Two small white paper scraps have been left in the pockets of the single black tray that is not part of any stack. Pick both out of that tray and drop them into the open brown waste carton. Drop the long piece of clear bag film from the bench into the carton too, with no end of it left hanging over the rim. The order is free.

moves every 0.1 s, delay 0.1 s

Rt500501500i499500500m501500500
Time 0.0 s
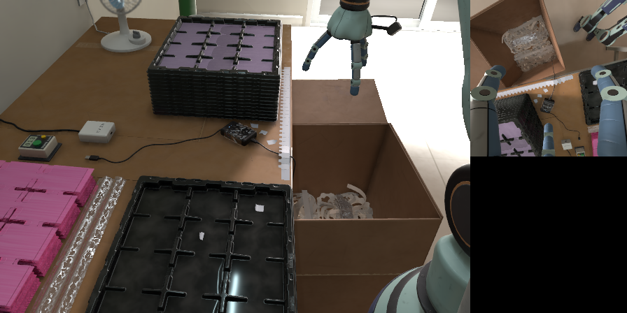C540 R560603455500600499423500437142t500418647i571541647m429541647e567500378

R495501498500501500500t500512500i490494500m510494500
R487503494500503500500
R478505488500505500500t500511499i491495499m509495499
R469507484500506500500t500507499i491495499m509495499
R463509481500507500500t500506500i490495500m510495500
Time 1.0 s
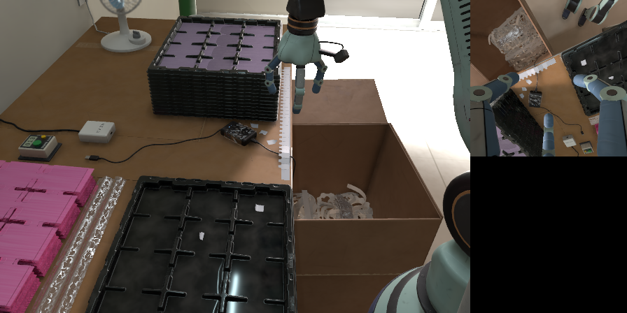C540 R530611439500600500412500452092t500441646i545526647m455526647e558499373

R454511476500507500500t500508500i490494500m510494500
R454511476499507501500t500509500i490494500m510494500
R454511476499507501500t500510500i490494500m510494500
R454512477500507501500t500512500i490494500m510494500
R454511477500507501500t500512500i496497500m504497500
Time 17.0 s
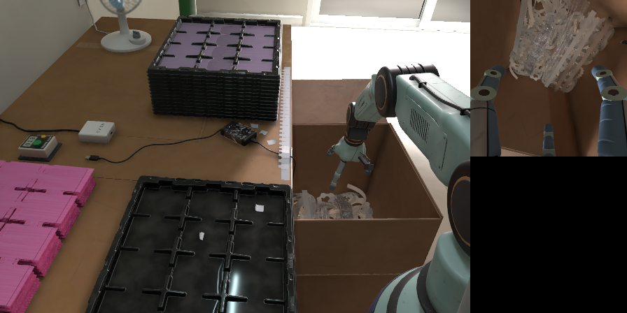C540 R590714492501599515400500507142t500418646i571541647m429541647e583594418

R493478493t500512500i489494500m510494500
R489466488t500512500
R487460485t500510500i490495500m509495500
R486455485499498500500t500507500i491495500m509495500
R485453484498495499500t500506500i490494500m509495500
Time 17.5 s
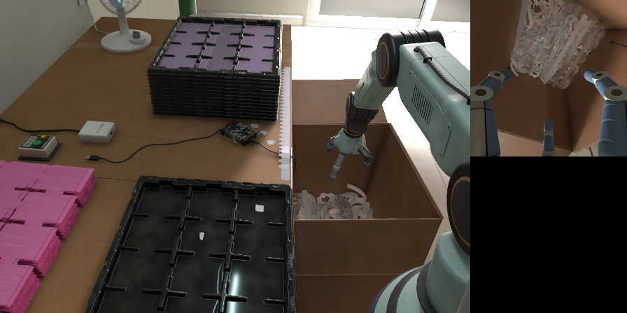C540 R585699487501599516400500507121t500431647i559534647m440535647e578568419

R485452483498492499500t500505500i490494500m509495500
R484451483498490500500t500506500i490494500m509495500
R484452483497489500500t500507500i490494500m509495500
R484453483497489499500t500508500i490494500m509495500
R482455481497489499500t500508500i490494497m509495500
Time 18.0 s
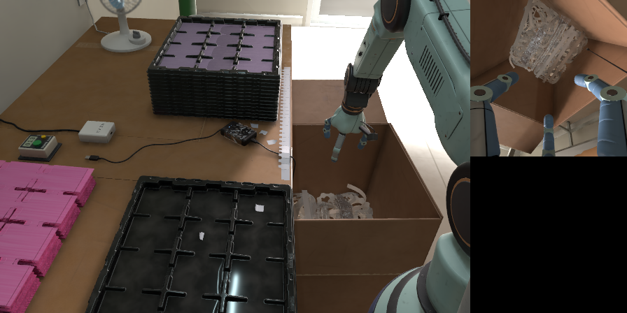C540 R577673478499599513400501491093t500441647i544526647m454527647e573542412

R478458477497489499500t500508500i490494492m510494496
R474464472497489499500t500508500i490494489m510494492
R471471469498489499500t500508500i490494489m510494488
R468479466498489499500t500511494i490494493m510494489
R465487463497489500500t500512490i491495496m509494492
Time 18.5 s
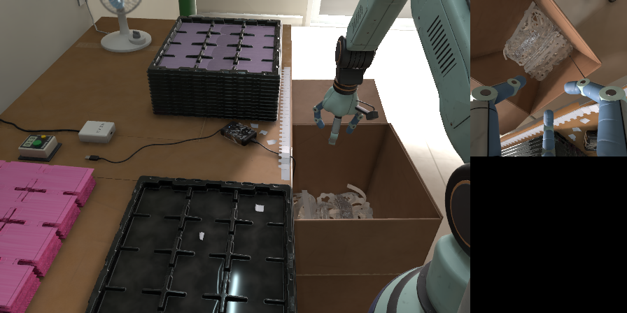C540 R564653463499599510405502470060t500453647i528516635m469518638e565522400

R464494462497489500500t500512488i493496499m509495497
R464499461497489499500t500512491m506497499
R465501462498490499500t500509495i498499500m504498500
R464503461498489500500t500507498
R464503462497489500500t500505499
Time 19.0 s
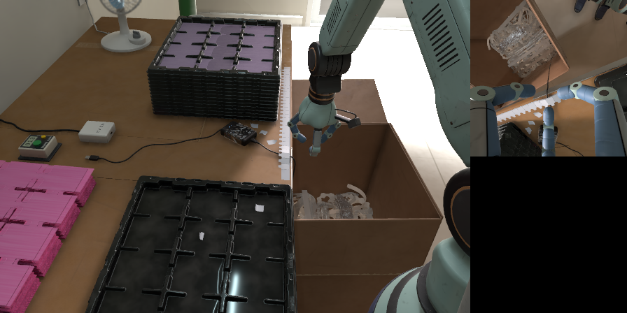C540 R546651444499600507411502454035t500471633i520512633m479512633e557516393

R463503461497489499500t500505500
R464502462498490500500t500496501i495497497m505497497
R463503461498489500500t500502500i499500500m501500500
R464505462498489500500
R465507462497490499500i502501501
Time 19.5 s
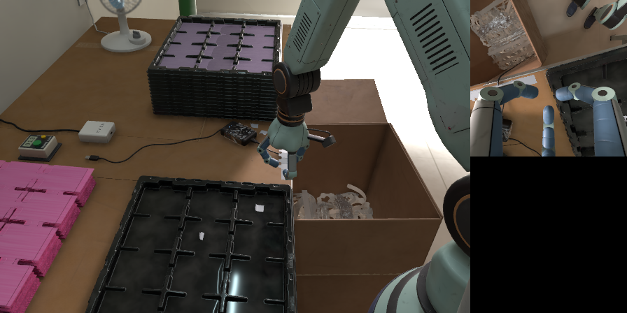C540 R525653421500600503424501435029t500475633i518511632m482511632e543513383

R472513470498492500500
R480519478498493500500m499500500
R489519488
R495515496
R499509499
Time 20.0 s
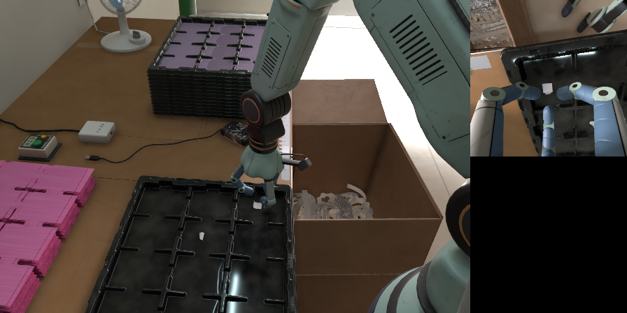C540 R514660408501600500432500426029t500477633i520511633m481512632e535517382

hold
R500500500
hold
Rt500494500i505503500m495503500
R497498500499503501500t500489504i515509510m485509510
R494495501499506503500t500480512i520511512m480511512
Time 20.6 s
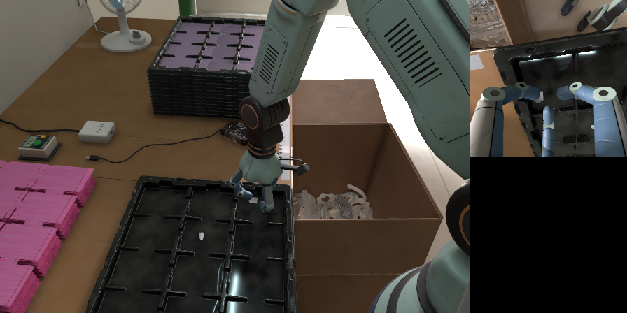C540 R514662408500600500432500427034t500475633i522513633m478513633e534519383

R491494502498510504500t500477513i516509510
R489494503497512504500i513507506m488507506
R486495504496513504500i507504503m493504503
R484496504496513505500t500496501
R483498504497513505500t500499500
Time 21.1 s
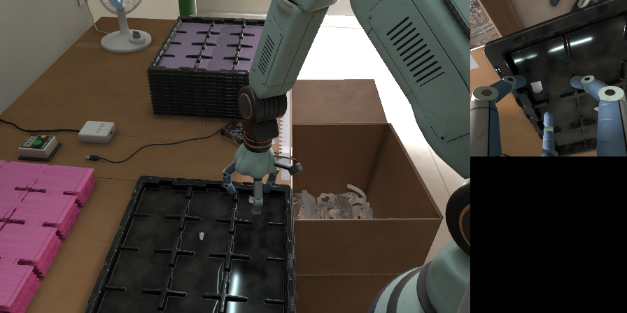C540 R507659409493600495419491443084t500450647i543525647m457525646e535518383

R484501503497513505500
R487504503497511504500
R490507502498508503500
R494508502499505502500
R498509500
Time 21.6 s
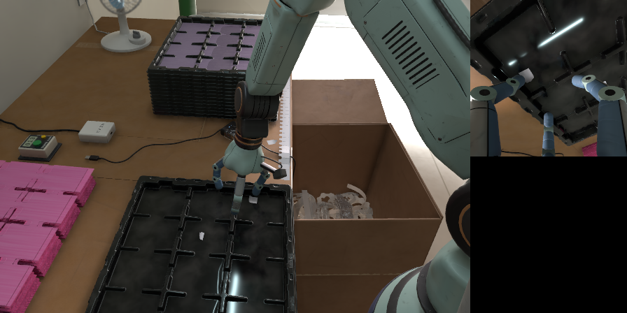C540 R500660411485599493410483459085t500449647i544525647m456525646e534521385

R500508500
R500506500
hold
R499504499
R499503496t500498500
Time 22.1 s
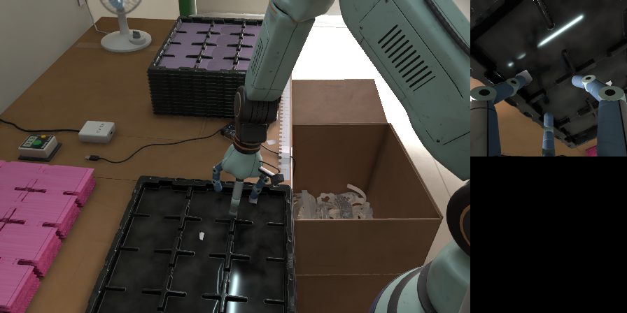C540 R500663411485599493409484461084t500450646i544525647m456525646e533523386

R499503491
R498503486
R497503484
R498503485t500498501
R498503487
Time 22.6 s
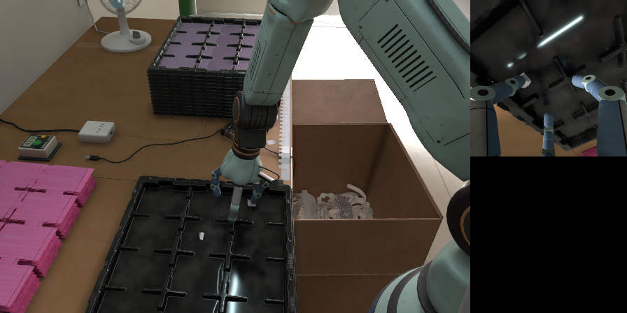C540 R500663406485599494409484461085t500450646i544525647m456525646e532522384

R499503492
hold
R499503499t500498501
hold
hold
R499501499t500505501i495497500m505497500
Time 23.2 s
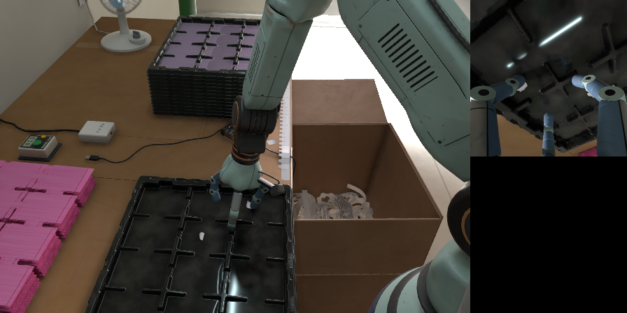C540 R500663403485599494410484460085t500449646i544525647m456525646e531521382

R499498499499500501500t500512495i490494494m511494494
R500493501500498500500t500512493i490494493m511494493
R503489503501497499500t500511490i489494488m511494488
R509491506501495497500t500512490i489494490m510494490
R515496509502494496500t500510492i490494493m510494493
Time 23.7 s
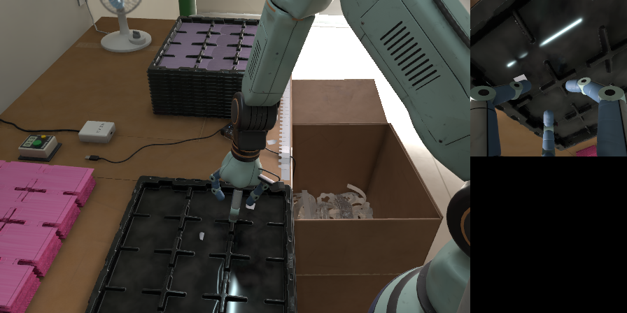C540 R500661403486599494410485458059t500462640i533518640m468519639e532519381

R517500511503494495500t500507496i491495497m509495497
R517502510503494495500m505497499
R514504508503493495500t500503500m504498500
R511505506503493495500t500505500
R506505504502495496500t500497501i495497498m504497498
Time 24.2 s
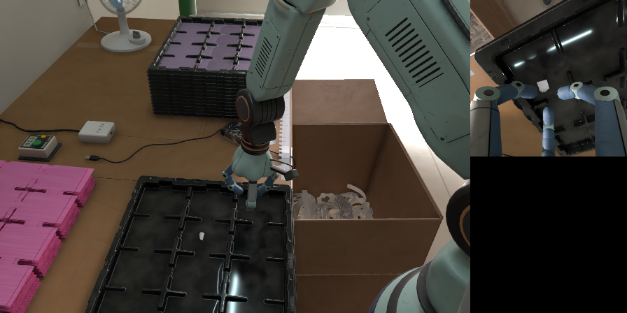C540 R509661408496600498416495446033t500473633i520512633m480512632e534519383

R502504502502496497500t500503500i499500500m501500500
Rt500503498i496498498m504498498
Rt500508496i494497497m506497497
R500500500500500499500t500501500i502501501m498501501
Rt500499501
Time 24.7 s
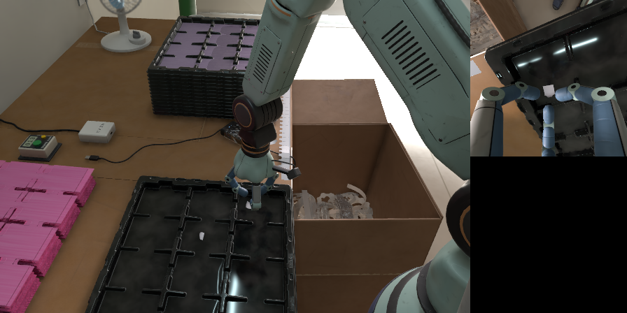C540 R510662409499600500419500442024t500478631i516510631m484510631e533519383

hold
R500501500500499500500t500504501i498499501m502499501
R498503500500493500500t500503499i496497498m504497498
R496505500500486500500t500504500i497498500m503498500
R495507500500483500500t500504498i495497497m505497497
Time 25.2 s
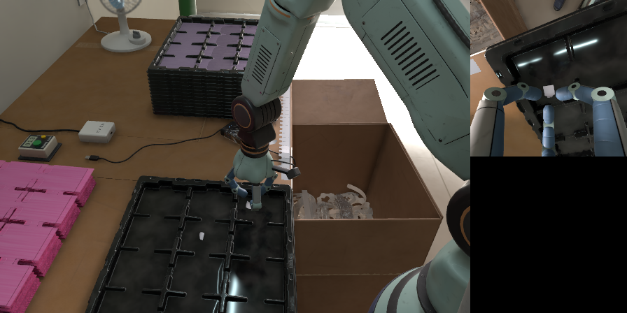C540 R510662409500600500421500438024t500480633i517510632m483510632e532520383

R496508500500483500500t500499501i501500501m499500501
R497509500500483500500t500502499i496498498m504498498
R498508500500485500500t500499501i502501502m499501502
R499506500500491500500i501501501m499501501
R500505500
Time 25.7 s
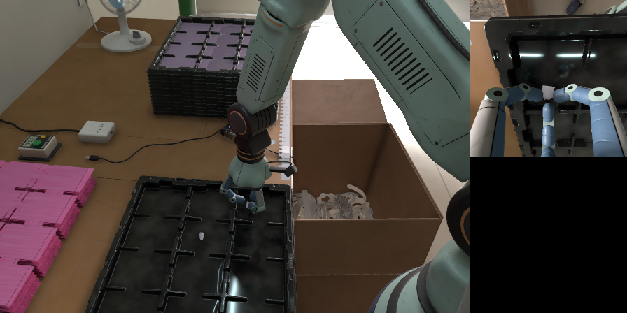C540 R508667409500600500444500417017t500482632i514508631m486508631e530524384

hold
hold
hold
hold
Rt500505500i496498500m504498500
hold
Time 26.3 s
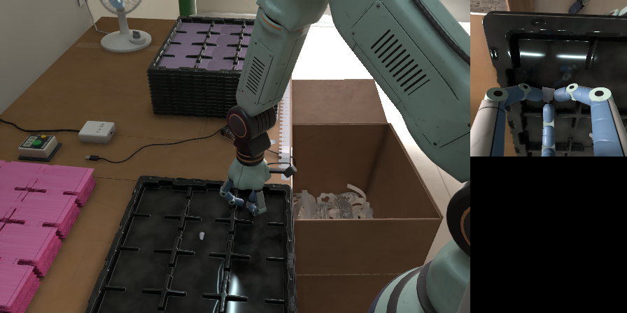C540 R508668409500600500446500416019t500482632i515509632m485509632e530525385

Rt500505500i496498500m504498500
Rt500504500i496497500m504497500
Rt500504500i496497500m504497500
Rt500504500i496497500m504497500
Rt500504500i496498500m504498500
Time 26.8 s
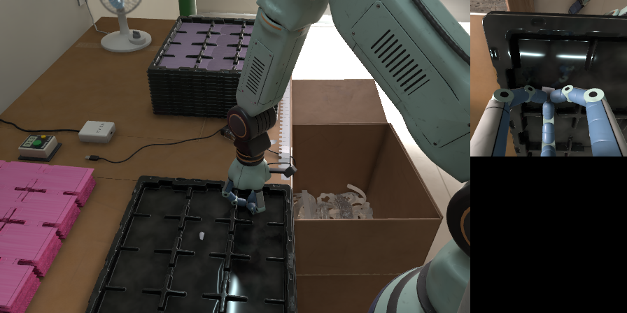C540 R508668409500600500446500416004t500490632i509505633m491505633e530525385

Rt500504500i496498500m504498500
Rt500505500i496498500m504498500
Rt500501499i498499498m502499498
Rt500502497i496497496m504497496
Rm504497495
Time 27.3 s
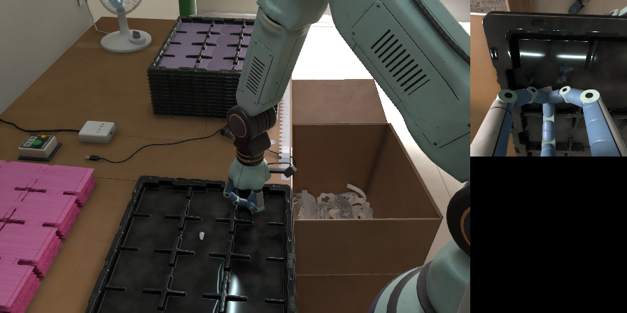C540 R508668409500600500446500416000t500492633i507504633m493504633e530525385

R500498500t500504497i494497496m506497496
R500494500i495497497
R500487500m505497497
R501480501
R503477502
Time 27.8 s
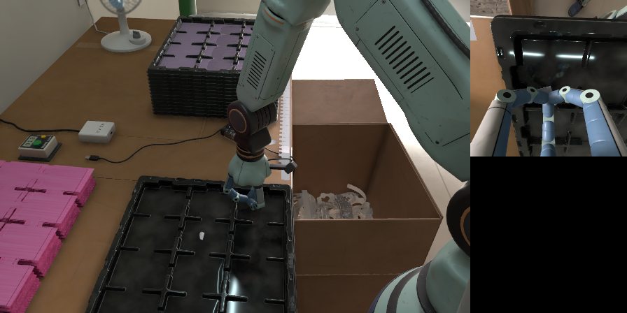C540 R508664409500600500446500416000t500492633i507504633m493504633e531522384

R505477504
R505484504
R503493502
hold
hold
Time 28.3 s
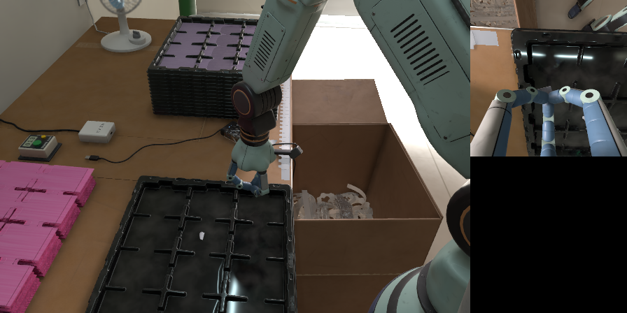C540 R510656411500600500446500416000t500492633i507504633m493504633e535516380

R508500508
R517499517
R525499526
R530499531
R533498534
R536498536
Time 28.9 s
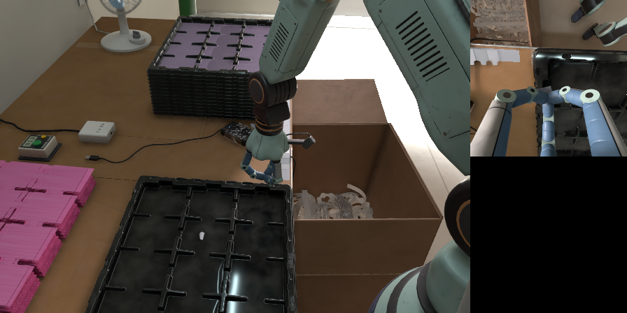C540 R519655421500600500446500416000t500492633i507504633m493504633e541516385

R537498537
R536498536
R536499536
R536500536
R536503536
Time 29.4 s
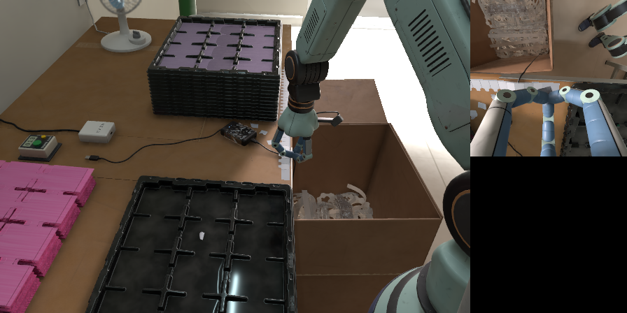C540 R541654443500600499446499416000t500492633i507504633m493504633e555521396

R536507534
R536514531
R536521528
R534529523i494497496
R531535519
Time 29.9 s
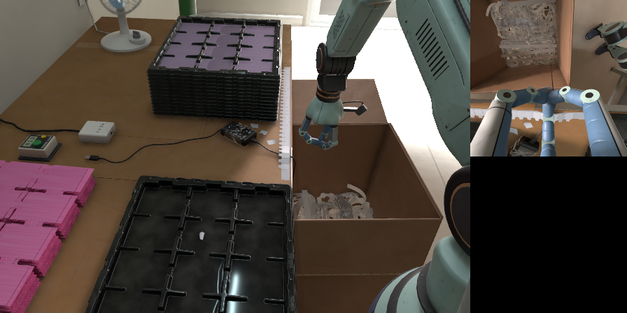C540 R558660458500600499446499416000t500492633i507504633m493504633e563530405

R528540514
R525542510
R521540507
R518535506
R513528504
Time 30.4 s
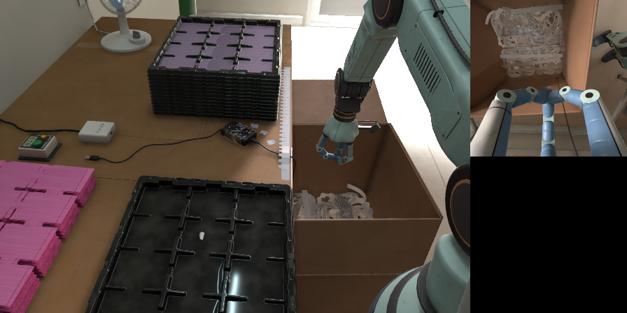C540 R573683466500600499446499416000t500492633i507504633m493504633e572552416

R510520502
R505511501
Rt500504498m506497496
R500500500
hold
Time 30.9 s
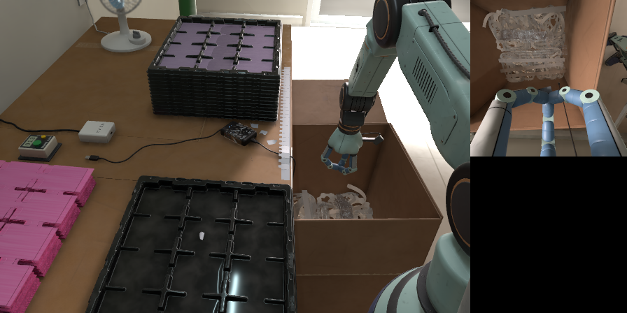C540 R577690467500600500446500416000t500492633i507504633m493504633e574557417

Rt500503498i496498497m504497497
Rt500501499i499499499m502499499
Rt500499500i501500500m499500500
Rt500496500i503502500m497502500
Rt500495500i504503500m495503500
Rt500483500i514508500m486509500
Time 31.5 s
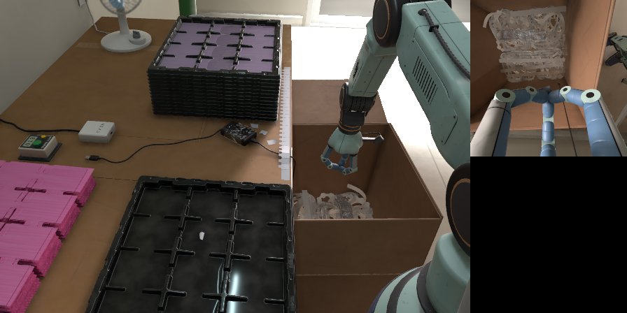C540 R577690467500600500446500416003t500490633i508505633m491505633e574556417

Rt500477502i523513505m477513505
Rt500478508i524514511m476514511
Rt500483509i517510509m484510509
Rt500491507
hold
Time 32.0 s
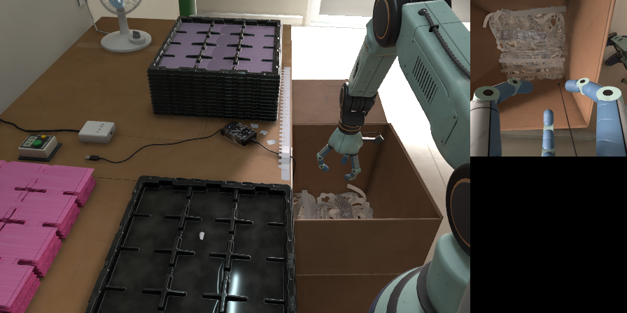C540 R577690467500600500446500416062t500462641i534520643m466520643e574556417

Rt500497502
Rt500499500
Rm499500501
hold
Rt500499500
